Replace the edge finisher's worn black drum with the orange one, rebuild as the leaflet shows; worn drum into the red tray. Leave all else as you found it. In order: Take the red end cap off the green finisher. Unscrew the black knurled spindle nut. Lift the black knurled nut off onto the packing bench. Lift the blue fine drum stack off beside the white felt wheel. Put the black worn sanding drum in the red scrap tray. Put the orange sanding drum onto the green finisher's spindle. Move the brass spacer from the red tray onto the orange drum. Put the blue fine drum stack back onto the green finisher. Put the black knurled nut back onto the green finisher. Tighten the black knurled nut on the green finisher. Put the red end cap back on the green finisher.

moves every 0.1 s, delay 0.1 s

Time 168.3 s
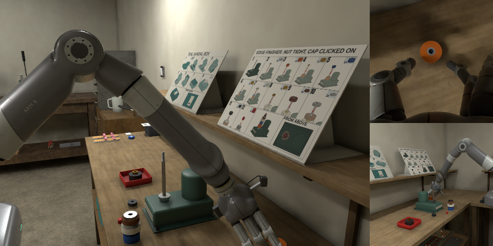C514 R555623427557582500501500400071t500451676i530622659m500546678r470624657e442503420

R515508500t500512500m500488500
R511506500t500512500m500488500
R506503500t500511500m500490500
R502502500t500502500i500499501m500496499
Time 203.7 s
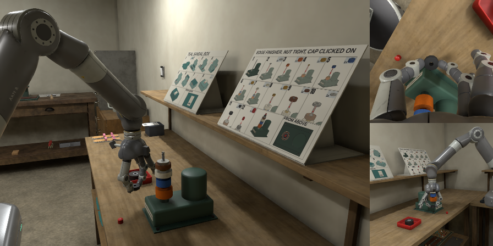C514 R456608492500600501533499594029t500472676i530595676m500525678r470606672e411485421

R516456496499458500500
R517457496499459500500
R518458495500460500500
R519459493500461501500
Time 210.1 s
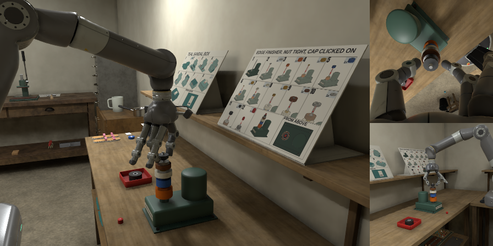C514 R482576472500600499469499405047t500464676i530620661m500534678r470618663e404481418

R500500501501451501500r500505496
R500500500500450501500i500502498r500505496
R500500500500450500500r500505496
R500500500500451500500
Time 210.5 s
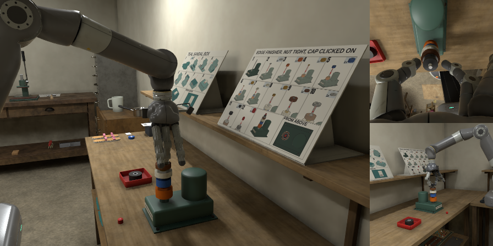C514 R482577472500600499544499410047t500464676i530624657m500534678r470623659e407481414

R500499500500452500500
R500499500500451500500r500502498
R500500500500451501500
R500501500500451501500
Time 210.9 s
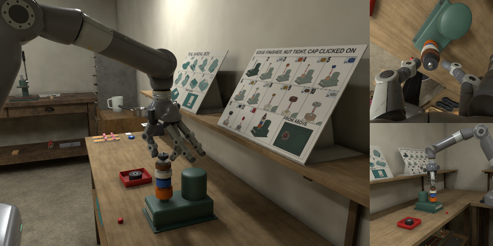C514 R482576472500600499594499465047t500464676i530624657m500534678r470623659e409480412

R500501500500451501500
R500500500500451500500
R500499500500452500500
R500500500500452501500
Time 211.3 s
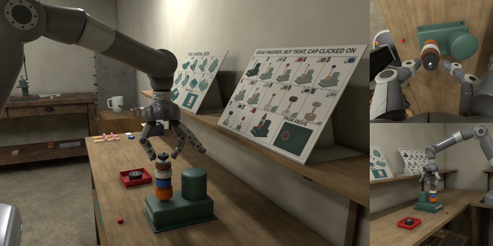C514 R482576473500600499592500539047t500464676i530624657m500534678r470623659e412480409

R500500500500451501500
R500500499500451500500
R500500500500451500500
R500500500500451500500
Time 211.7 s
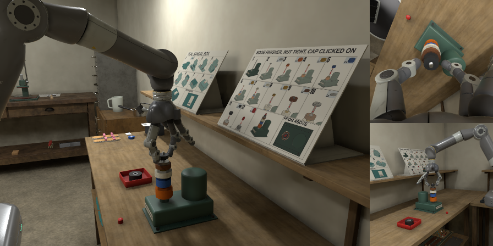C514 R482577472500600500539500592047t500464676i530624657m500534678r470623659e414480407

R500500500500451500500
R499500500500451500500
R500500500500451500500e502500498
R500500500500451500500
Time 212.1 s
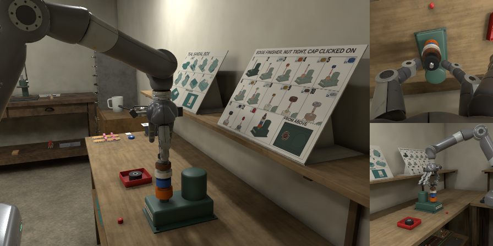C514 R482577473500600500464500593047t500464676i530624657m500534678r470623659e415480405

R500500500500452500500
R500500499500452500500t500503500m500497500r500502498
R500500499499451500500t500511500m500489500
R500500500499452500500t500512500m500488500
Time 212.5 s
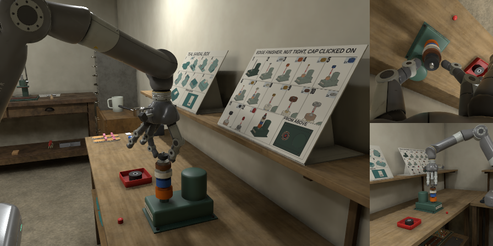C514 R482577472500600500410501543040t500467676i530624657m500530678r470622659e417480403

R500500500500468501500t500502499m500497499
R500500499500488500500t500503498i500497503m500494497r500501499
Rt500507497i500494505m500487495r500497502
R500500500t500510497i500493506m500483494r500493505
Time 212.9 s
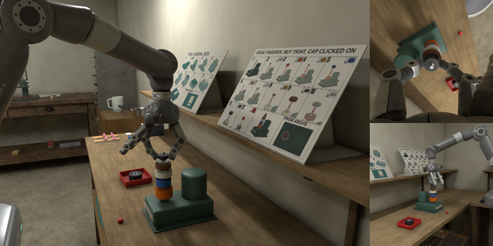C514 R482577472500600500401500515031t500472675i530622659m500526677r470620661e418480402

R501500500500502500500i500492506r500492506
R501499500500518500500t500511497i500492506m500484495r500495503
R501499500500537500500t500510497i500492506r500499501
R501500500500547500500i500492505r500501499
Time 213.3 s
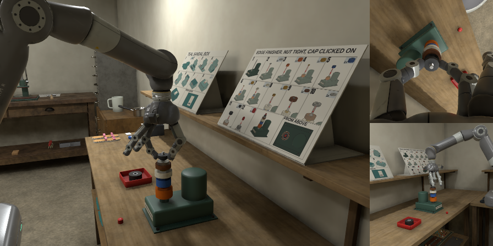C514 R482577472500600500410500543029t500473675i530612667m500526677r470606671e417480403

R501500500500549500500i500492505m500483495r500502499
R501499500500550500500i500492505
R501500500500550500500i500492505
R501500500500549499500i500492504
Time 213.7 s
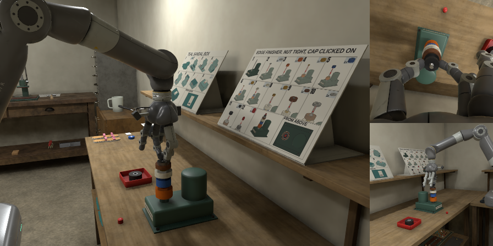C514 R482577472500600499464500593029t500473675i530603673m500526678r470606671e416480405

R501500500500549499500
R502500500500549500500
R502500500500549500500i500497501r500501499
R502500500500549499500
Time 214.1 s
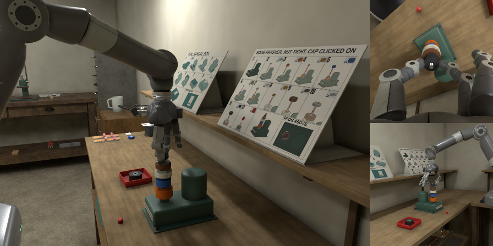C514 R482577473500600499538501592029t500472675i530596675m500525677r470606671e414480407

R502500499500550499500
R502500499500550500500
R502500499500549500500
R502500498500549499500e493500507
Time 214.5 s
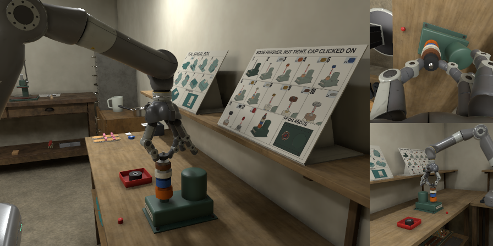C514 R482577473500600499592501540029t500472675i530595676m500524677r470603673e412480410

R501500498500549499500
R501500498500549500500
R501500498500550500500
R501500498500550499500
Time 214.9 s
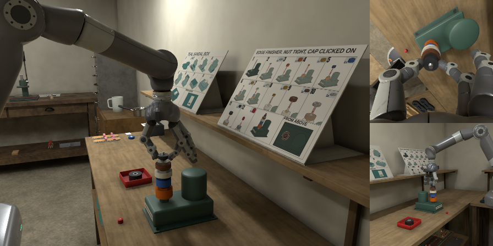C514 R482577473500600499594500465029t500472675i530595676m500524677r470603674e409480412

R501500498500549499500
R501500498500549500500
R500500499500549500500
R500500499500549500500
